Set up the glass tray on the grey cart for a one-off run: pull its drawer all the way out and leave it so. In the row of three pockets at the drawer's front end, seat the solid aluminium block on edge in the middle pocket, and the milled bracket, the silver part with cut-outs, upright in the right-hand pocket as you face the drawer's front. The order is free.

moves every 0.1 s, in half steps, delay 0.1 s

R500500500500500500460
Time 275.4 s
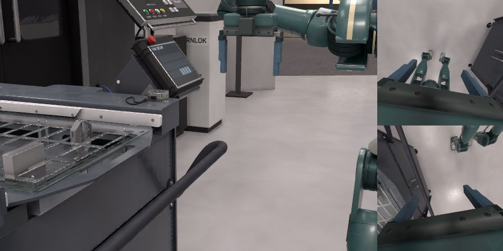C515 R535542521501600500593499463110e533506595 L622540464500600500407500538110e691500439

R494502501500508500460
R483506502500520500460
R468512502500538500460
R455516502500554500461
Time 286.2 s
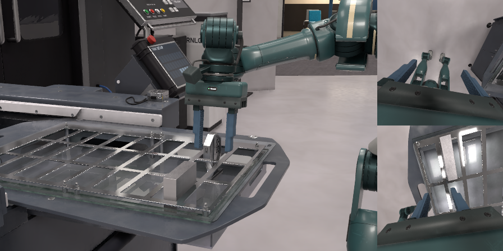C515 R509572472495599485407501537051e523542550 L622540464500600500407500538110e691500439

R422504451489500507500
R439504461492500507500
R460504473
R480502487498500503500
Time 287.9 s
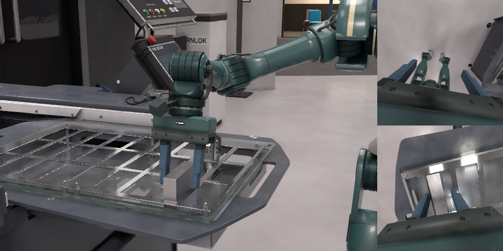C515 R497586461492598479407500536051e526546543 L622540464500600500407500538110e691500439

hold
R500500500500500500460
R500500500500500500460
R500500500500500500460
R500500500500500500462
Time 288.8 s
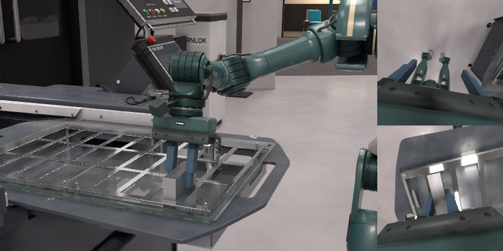C515 R497586461492598479407500536025e526546543 L622540464500600500407500538110e691500439

R500452500
R500430500
R502416501497500500500
R503416500
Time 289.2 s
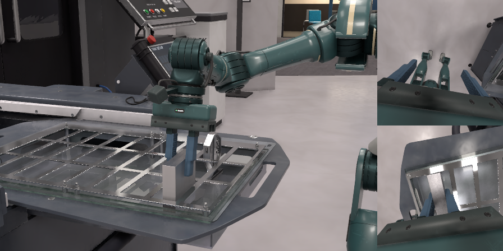C515 R497576461492598480407500536025e525542541 L622540464500600500407500538110e691500439

R514432514
R539458538
R558480559
R568494569
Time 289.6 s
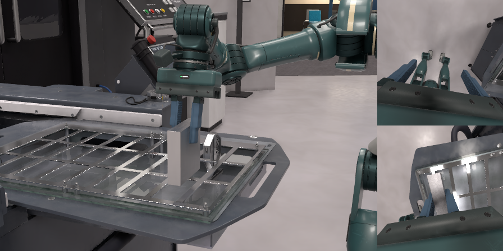C515 R502564467492597479407500536025e523539549 L622540464501600500407500538110e691500439

R569502568
R564504564
R551506551
R534510535
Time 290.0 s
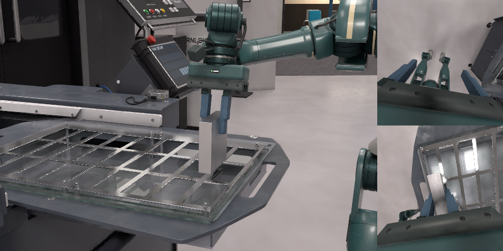C515 R516565481492597479407500536025e522535565 L622540464500600500407500538110e691500439

R519508518
R509502507
hold
hold
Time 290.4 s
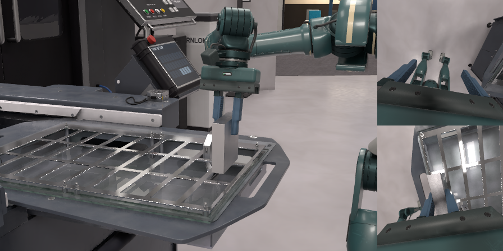C515 R520567484492597479407500537025e523533568 L622540464500600500407500538110e691500439

R500496500
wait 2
R503510500
R503524500
R502536501
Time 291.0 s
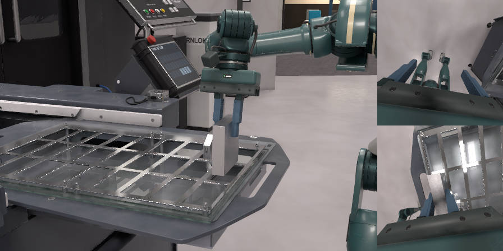C515 R520570484492597479407500536025e523534569 L622540464500600500407500538110e691500439

R502542501
R502546501
R500546500
R500538500
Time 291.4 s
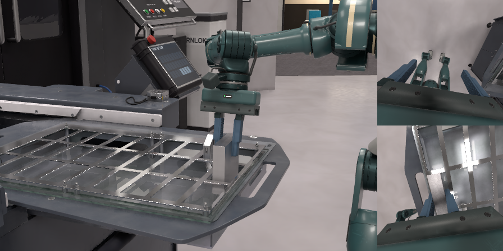C515 R520581484492597479407501537025e523534571 L622540464500600500407500538110e691500439

R500528500
R502518501
R502510501
hold
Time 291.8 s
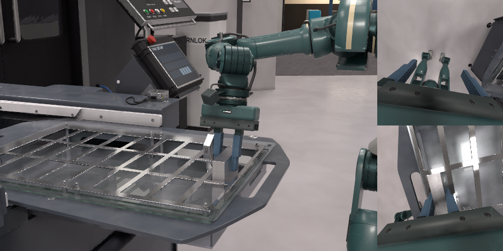C515 R520586484492597479407501537025e523535571 L622540464500600500407500538110e691500439

hold
hold
R500496500
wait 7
R500500500500500500527
hold
R502500501
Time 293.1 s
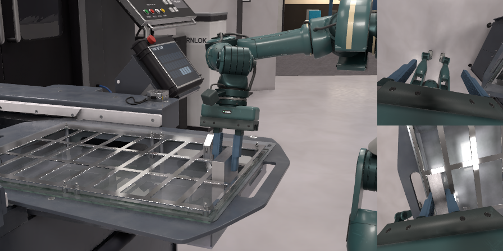C515 R520586484492597479407501537035e523535571 L622540464500600500407500538110e691500439

hold
hold
hold
R500498500
R500486500
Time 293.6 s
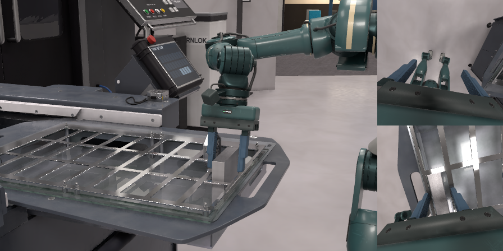C515 R520586484492597479407501537052e523535571 L622540464500600500407500538110e691500439

R500468500
R502442501
R500430510502500501500
R495446542506500499500
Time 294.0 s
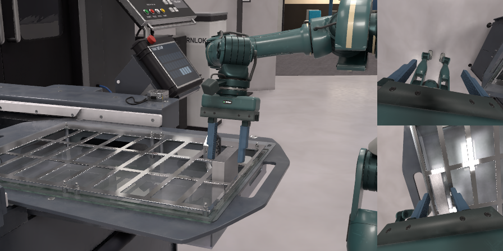C515 R520577484492597479407501537052e523533571 L622540464500600500407500538110e691500439

R492474575511500496500
R492494593516500492500
R493504599519500492500
R493508596519500492500
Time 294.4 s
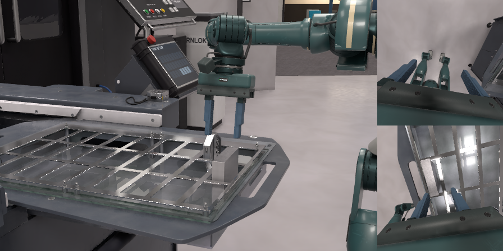C515 R519572500495599488407500537052e526516584 L622540464500600500407500538110e691500439

R493506586516500492500
R495504565512500494500
R496502540510500497500
R498502519
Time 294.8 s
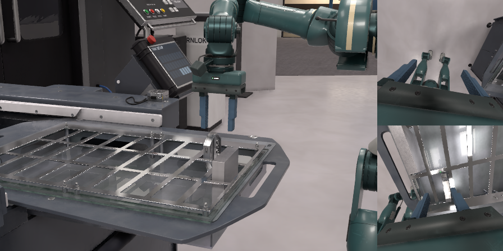C515 R517573517500600498407500537052e532504591 L622540464500600500407500538110e691500439

hold
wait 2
R500500500
hold
hold
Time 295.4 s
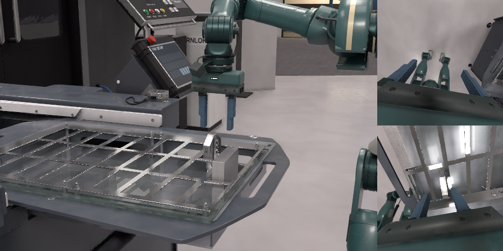C515 R517573518500600500407500536052e532504591 L622540464500600500407500538110e691500439

R499502502
R493510505500504500500
R488524511500508500500
R487542513500508500500
R490552510500506500500
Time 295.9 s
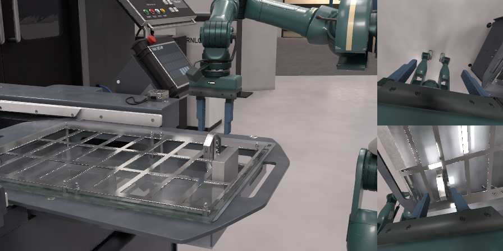C515 R515578520500600500409500541052e532503591 L622540464500600500407500538110e691500439

R496548505
R499534502
R500518500
hold
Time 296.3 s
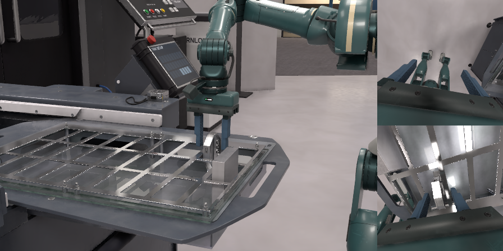C515 R515586521500600500409500542052e531505590 L622540464500600500407500538110e691500439

hold
hold
R500498500500500500460
R500500500500500500460
R500500500500500500460
